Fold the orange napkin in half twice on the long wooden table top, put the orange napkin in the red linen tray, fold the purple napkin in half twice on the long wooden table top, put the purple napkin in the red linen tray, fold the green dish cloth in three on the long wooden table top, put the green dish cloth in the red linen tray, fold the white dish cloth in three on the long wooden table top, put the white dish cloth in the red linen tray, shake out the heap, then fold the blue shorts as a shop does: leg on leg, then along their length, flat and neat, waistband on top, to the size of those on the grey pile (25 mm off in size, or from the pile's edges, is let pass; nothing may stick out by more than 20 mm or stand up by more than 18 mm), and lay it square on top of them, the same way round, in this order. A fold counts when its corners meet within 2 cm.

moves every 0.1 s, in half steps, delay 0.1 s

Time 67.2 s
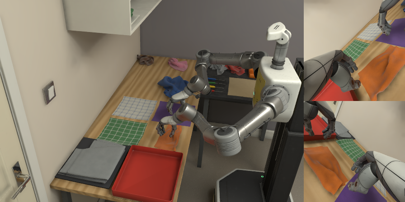C532 R537774649493600500401493490038t514524634i525578636m507578635r488578631e592720738 L520776597496600502583505445032t515474635i525426635m507425635r488425632e580711502

R504498512500482498500 L484506508498532498500
R504498514500482498500 L486506510500532498500
R504496514500482498500 L486506510500530498500
R506496512500482498500 L486506510498530498500
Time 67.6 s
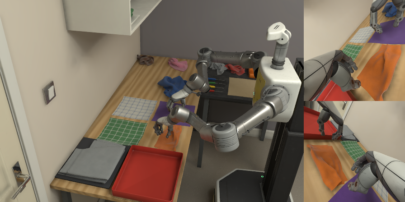C532 R538774652494600500403494477038t514524634i525578636m507578635r488578631e595717743 L517778599498600502568503427033t515474635i525425635m506425635r488425632e577706505

R506496512498482498500 L486508510498530498500
R506496512498482500500 L488508510500530498500
R504496512500482500500 L488508508498530498500
R504496512500482498500e510478514 L488508508498530500500e476478538
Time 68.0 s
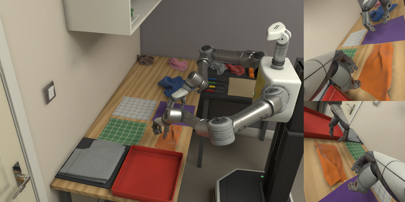C532 R539773654495600499407495464038t514524634i525578636m507578635r488578631e598715747 L513780601500600501550501414033t515474635i525425635m506425635r488425632e573702510

R504496512500482498500e510478514 L488508510498532500500e476488538
R506498512500482498500e510480514 L488510510498532500500e476504534
R506498512500482498500 L490512510500530498500
R504496512502482498500 L488512510500530500500
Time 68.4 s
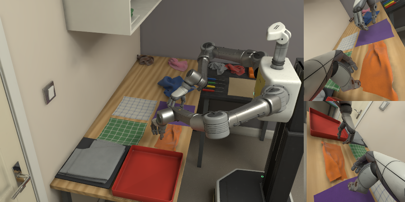C532 R539773656496600499412496452038t514524634i525578636m507578635r488578631e601710750 L510783603500600500529500404033t515474635i525425635m506425635r488425632e569701516

R504496510502482498500 L488514510500532500500
R504496512500482498500 L490514512500532500500
R506496512500482498500 L490516510500532500500
R506496512500482498500 L492518508500532500500
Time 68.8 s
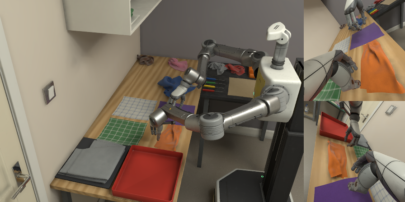C532 R540773659498600499420498440038t514524634i525578636m507578635r488578631e602706753 L508786605501600500506500400033t515474635i525425635m506425635r488425632e565709522

R504498512500482500500 L494522506500530500500
R504498510500482500500 L498524504500526500500
R506496510500482498500 L500526504500522500500
R506496510500482498500 L502532502e490520528
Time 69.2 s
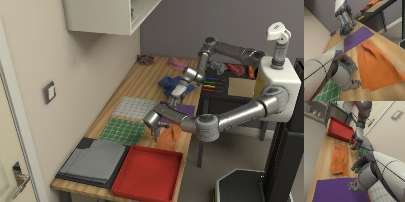C532 R541772661498600499429499430038t514524634i525578636m507578635r488578631e604702754 L506791606501600501485501401033t515474635i525425635m506425635r488425632e563715529

R504496510500484498500 L502532500498504502500e494518520
R504496506500488498500 L502526500e496518516
R502496504500492500500 L502520498
R502498502 L502512498
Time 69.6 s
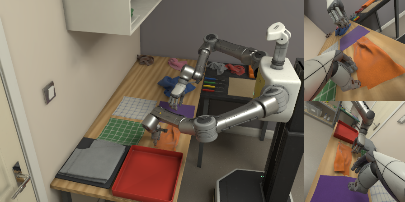C532 R541772663500600499437499423038t514524634i525578636m507578635r488578631e604698754 L506798606500600500481500402033t515474635i525425635m506425635r488425632e563718531

hold
hold
Lt500500499
hold
hold
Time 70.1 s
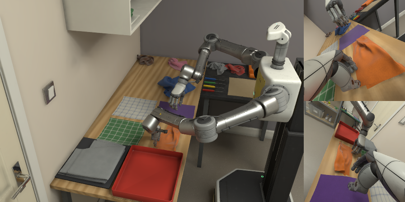C532 R541772663500600499437499422038t514524634i525578636m507578635r488578631e604698754 L506799606500600500481500402032t515473634i525425635m506425635r488425632e563718531

hold
Lr500501500
R502500498 L504502500500500500500t500495500i500502500m500502500r500505500
Lt501489498i499505499m500503499
L502502498t501486497i499507499m500504499r500504500
Lt500492498r500503500
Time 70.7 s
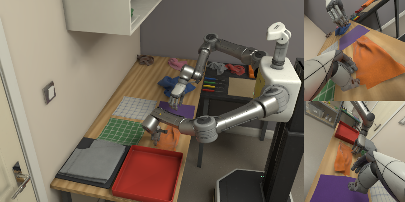C532 R541772663500600499437499422038t514524634i525578636m507578635r488578631e604698754 L506799606500600500481500402019t516464632i524430634m506428634r489429632e563719531

Lt499500500i500502500r500503500
Lt499504502i501499501
Lt499505502m500500501r500502500
Lt499499500i500501500m500502500
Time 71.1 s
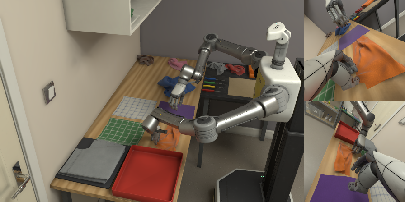C532 R541772663500600499437499422038t514524634i525578636m507578635r488578631e604698754 L506799606500600500481500402018t516465633i524432634m506429634r489432632e563719531

R502498500 Lt500491498i500504499m500504500r500502500
Lt500490497i499505499m500505499r500502500
Lt500492498i500505499r500502500
Lt499496499m500503500r500502500
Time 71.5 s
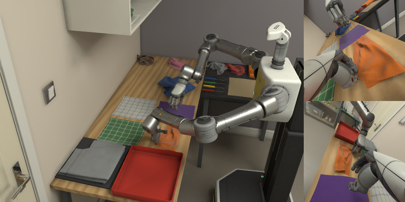C532 R541772663500600499437499422038t514524634i525578636m507578635r488578631e604698754 L506799606500600500481500402005t518456631i524436633m506434634r489435632e563719531

Lt499497500i500503500r500502500
Lt499498500m500502500r500502500
Lt499497499i500503499m500502499r500502500
Lt499496499i500504500m500503500r500503500
Lt499496499i500504499
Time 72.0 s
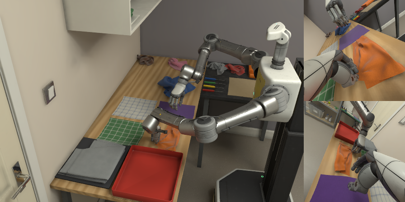C532 R541772663500600499437499422038t514524634i525578636m507578635r488578631e604698754 L506799606500600500482500402001t518455631i524438634m506437634r489438632e563719531

Lt499496499
Lt500495499i499504499m500502500r500502500
Lt500495499
Lt500495499i499505499
Lt500494498i499506498m500502499r500502500
L502502500t500494498
Lt500494498
Lt500494498
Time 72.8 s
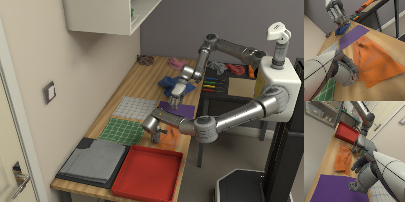C532 R541772663500600499437499422038t514524634i525578636m507578635r488578631e604698754 L506799606500600500481500402000t518454632i524439634m506442633r489442632e563719531

Lt500494497
Lt500494497
Lt500494498
L502500500t500494498
Lt500494498
L502498500t500494498
Lt500494498
Lt500494498
Lt500494498
Lt500494498
Lt500494498
Lt500494498
L504494498t500494498
L506488498t500494498r500501500
L506480498t500494498i499507498
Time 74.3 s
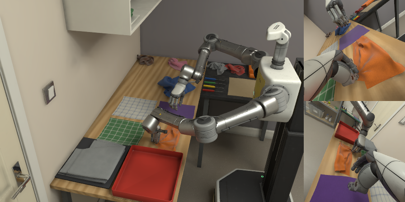C532 R541772663500600499437499422038t514524634i525578636m507578635r488578631e604698754 L506798606500600500481500402000t518453632i524439634m506442633r489443632e563718531

L508472496t500494497
L512468494t500494497m500501500
L516466494t500494498
L518466494t500493498
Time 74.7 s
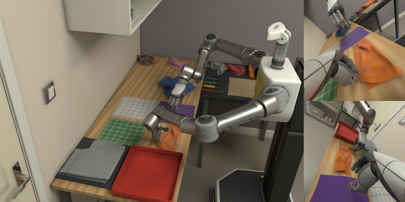C532 R541772663500600499437499422038t514524634i525578636m507578635r488578631e604698754 L508793605500600500482500402000t518454632i524440635m506442633r489443632e564714527

L522468494t500493498e502478488
L526472492t500493498
L530474490t500493497m500501500r500501500
L532474490t500493497
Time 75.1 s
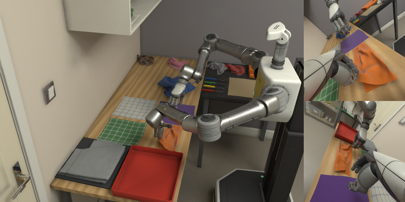C532 R541772663500600499437499422038t514524634i525578636m507578635r488578631e604698754 L513787603500600500482500402000t518453632i524439635m506442633r489443632e566709522

L534474490t500493497
L536478490t500493497
L536482490t500493497
L532488492t500493497
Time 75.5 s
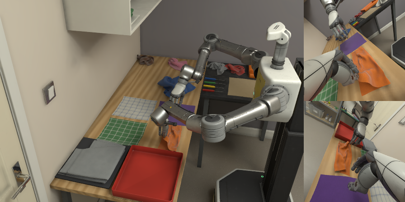C532 R541772663500600499437499422038t514524634i525578636m507578635r488578631e604698754 L519782601500600500482500402000t518453632i524439635m506443633r489444632e569706515

L526490494t500493497
L518494496t500493497
Lt500493498i499507498
Lt500493498
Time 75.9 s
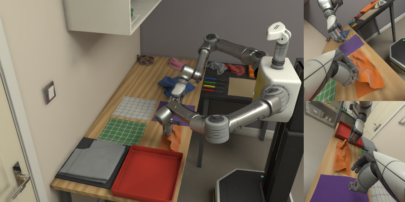C532 R541772663500600499437499422038t514524634i525578636m507578635r488578631e604698754 L524781600500600500481500402000t518453632i524439635m506443633r489444632e571704513

Lt500493497
Lt500492497i499508497
Lt500492497
L508498498t500492497
L516498496t500492497e502492496
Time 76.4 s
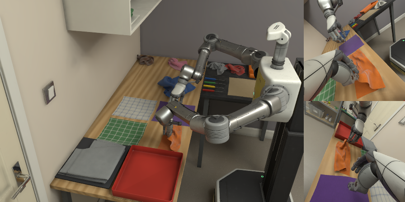C532 R541772663500600499437499422038t514524634i525578636m507578635r488578631e604698754 L524781600500600500481500402000t518453632i524440635m506443633r489444632e571704513

L524498494t500492497
L532498492t500492497
L540500490t500492497
L542502490t500492497
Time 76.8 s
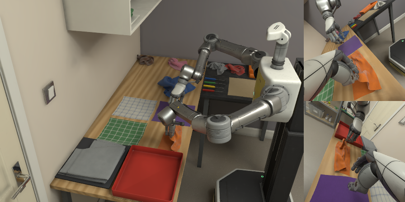C532 R541772663500600499437499422038t514524634i525578636m507578635r488578631e604698754 L529781599500600500482500402000t518453632i524440635m506443633r489444632e574702509

L544504492t500492497
L542504492t500492497
L540506494t500492497
L538508494t500492497
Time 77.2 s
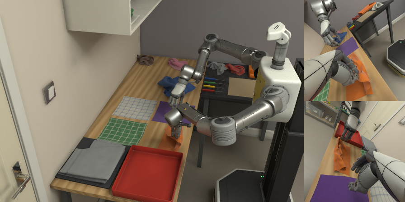C532 R541772663500600499437499422038t514524634i525578636m507578635r488578631e604698754 L538782597500600500481500402000t518453632i524440635m506443633r489444632e577702504

L538514496t500492497e510502490
L538522496t500492497e508500492
L534526496t500492497
L530526496t500492497
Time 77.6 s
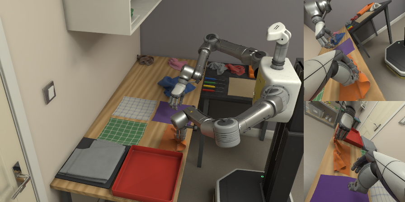C532 R541772663500600499437499422038t514524634i525578636m507578635r488578631e604698754 L545786596500600500482500402000t518453632i524440635m506443633r489444632e580702502

L524522498t500492497
L518516498t500492497
L512510498t500492497
Lt500492497
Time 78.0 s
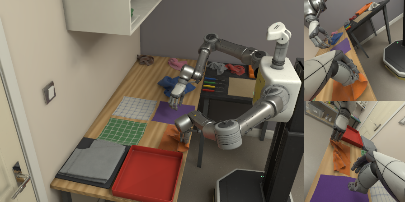C532 R541772663500600499437499422038t514524634i525578636m507578635r488578631e604698754 L549790595500600500482500402000t518453632i524440635m506443633r489444632e581703501

Lt500492497
Lt500492497
Lt500492497
Lt500496498i500504498m500498501r500497500
L502496502t498509501i500494500m501489502r500490500
L502494502t496520502i500485501m501483502r500486500
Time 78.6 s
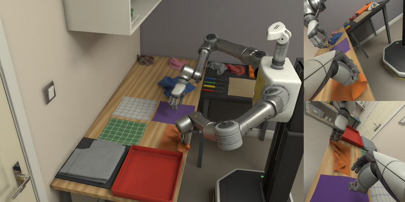C532 R541772663500600499437499422038t514524634i525578636m507578635r488578631e604698754 L550790595500600500482500402000t518454632i525439635m506440634r489441631e581703501

L502494500t496522502i500483501m500483501r500483500
L502494500m500489500r500486500
hold
hold
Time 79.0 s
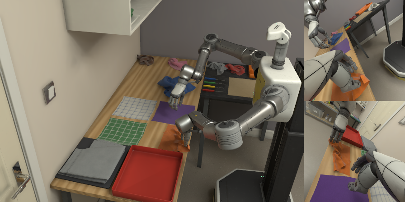C532 R541772663500600499437499422038t514524634i525578636m507578635r488578631e604698754 L550789595500600500481500402037t514476634i525423636m507423635r489422631e581703501

L502498500
hold
hold
hold
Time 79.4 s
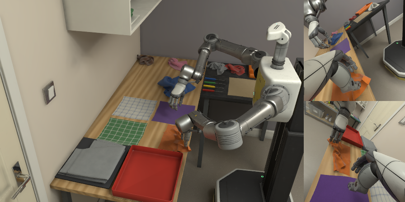C532 R541772663500600499437499422038t514524634i525578636m507578635r488578631e604698754 L550789595500600500481500402038t514477634i525422636m507422635r489422631e581703501

R498500498500498500500t501503500i500496500m500497500r500498500 L498488500
R494502496500494500500i500497500m500499500r500496500 L494474500
R490504494500490500500t501508499i499495499m500498500 L488462498
R488506492500488500500t500502500i500499500m500498500r500499500 L482456498
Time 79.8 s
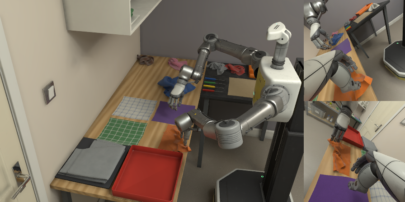C532 R540773662500600499440499420032t515527634i525574636m507576635r489575631e603697753 L548785595500600500481500402038t514477634i525422636m507422635r489422631e581701500

R484508490500486500500t500503500i500497500r500499500 L472462500
R480508488500484500500t500498500i500501500m500499500 L466472502
R480510488500484500500e474486472 L462486502
R480510488500484502500t500498500 L458494502
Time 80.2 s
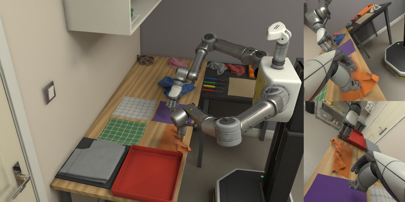C532 R536775660500600499450500414029t515528634i525573635m507574635r489574631e598695748 L541779595500600500481500402038t514477634i525422636m507422635r489422631e579699502

R480508488500484502500 L454498504
R480510490500484500500 L450500504
R480508490500484500500e486504482 L444498506e472512534
R480508490500486500500e478508472 L442498506e472510536
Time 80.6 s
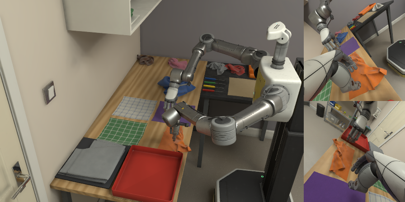C532 R531778658500600499460499408031t515528634i524574635m507574635r489574631e594695743 L530779595501600500481500402038t514477634i525422636m507422635r489422631e575702508

R482506488502486500500 L444498508e472514536
R484504490502488500500 L448498508e474514536
R490504492500490500500 L458498506
R494504496500492500500 L468498506
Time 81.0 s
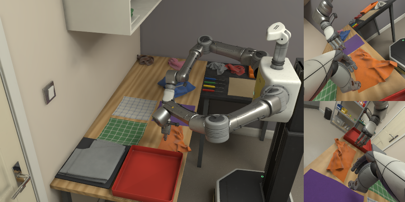C532 R527779655500600500469500405031t515528634i524574635m507574635r489574631e590697739 L518779597501600500481500402038t514477634i525422636m507422635r489422631e570704514

L484498504
hold
hold
hold
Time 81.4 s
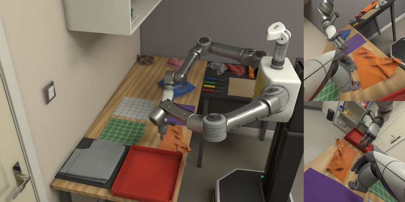C532 R526779655500600500471500404031t515528634i524574635m507574635r489574631e590698738 L516779597501600500481500402038t514477634i525422636m507422635r489422631e569704516

hold
hold
hold
R502498502
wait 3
R502504496t500501500i500499500 L500504504500502500500t501496500i500504500m500503500r500504500
R504510490t500506499i500497499m500498499 L496510506t500497500i500502500m500501500r500505500
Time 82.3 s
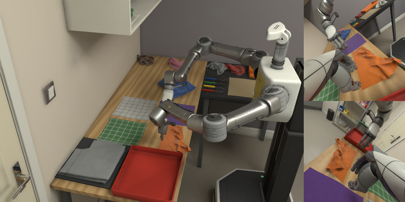C532 R526779655500600500471500404031t515528634i524574635m507574635r489574631e590698738 L516779597500600500481500402038t514476634i525422636m507422635r489422631e569705516

R504516484t500501500i500499500m500499500 L494516508500504500500t501493499i500504499m500502500r500504500
R504520480t500505499i500497500m500498500 L492522510500506500500t500498500i500502500m500502500
R504526478t499497501i500501501m500500501 L490528512500508500500t500498500i500502500m500501500
R504530480 L490530512500508500500t500494499i500504500m500502500
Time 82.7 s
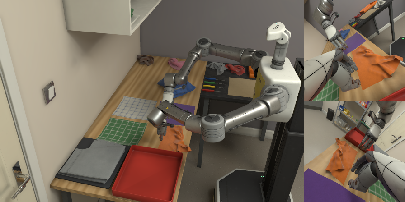C532 R526784652501600500471500404025t515531633i524571635m507573635r489574631e588701735 L514784599501600500478500403029t515471634i525426635m507425635r489426631e567709520

R504532484 L494530508500508502500t500501500i500501500m500500501
R504532488e490520482 L498532506500506502500i500499500m500501500
R504532492 L500532504500506500500
R504532496 L500530502
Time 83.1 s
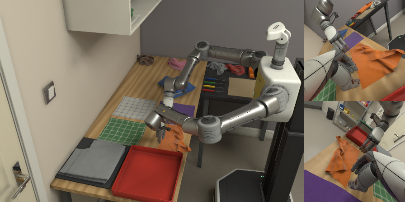C532 R527791648501600500471500404029t515528634i524573636m507573636r489574631e586705732 L512791601501600500472501404028t515471634i525428635m507426635r489426631e565714524

R504532500 L502532500
R502528500 L502528500
R504522500 L502520500
R504516500 L504514502
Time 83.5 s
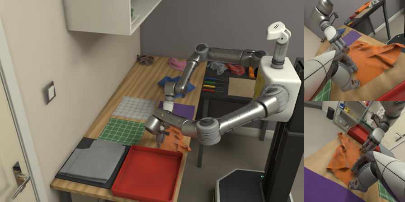C532 R527798648501600500471500404029t515528634i524573636m507573636r489574631e586709731 L512798601501600500471501404029t515472634i525427635m507426635r489426631e565718526

R502508502500500502500 L504506502e494502510
Re496506494
Rm500501500 Lr500501500
Ri501501500 Lt500495499i500502500m500501500r500504500
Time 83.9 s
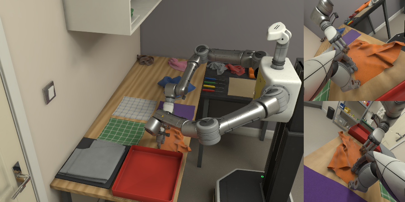C532 R527799648500600500471500404029t515528634i524573636m507573635r489574631e585709731 L512799601501600500471500404029t515472634i524427635m507427635r489426631e565717526

Rt500502500i500498500m500498500r500499500 Lt501490498i500505499m500502499r500505500
R502504500t501506500i500495500m500495500r500496500 Lt501484496i499508498m500504499
Lt501487497i499508498m500504499r500503500
Rt501505500i500494500m500495500r500496500 Lt500491498m500504500
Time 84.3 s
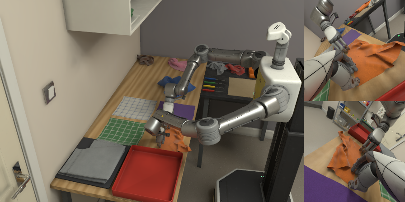C532 R527798648500600500471500404024t515531634i525571636m507570635r489572631e585709731 L512799601501600500471501404014t517460631i524432634m507429634r489431631e565718526

Rt501505500i500493500m500495500r500496500 L502500500t499495499i500505499m500503500r500502500
Rt501505500i500493499m500495500r500496500 Lt498512504i501495502m500498502
Rt501505500i500497499m500495500r500496500 Lt498510504i501497502m500501501r500505500
Rt501505500m500495500r500496500 Lt499505503i501499502m500503501r500505500
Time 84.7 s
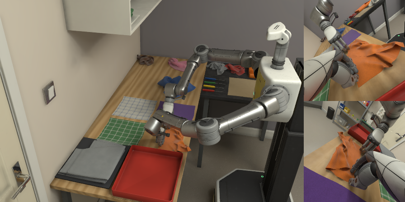C532 R527798647500600499471499404013t516537634i525567636m507564635r489567631e585710731 L512799601501600501471501404012t517461633i524434634m507431634r489433631e565718526

Rt501505500m500495500r500496500 Li501502501r500506500
Rt501505500m500494500r500496500 Lt500497500i500503500m500505500r500506500
Rt501505500m500498499r500496500 Lt501496500i500505500m500505500r500506500
Rt501505500r500496500 Lm500501500r500506500
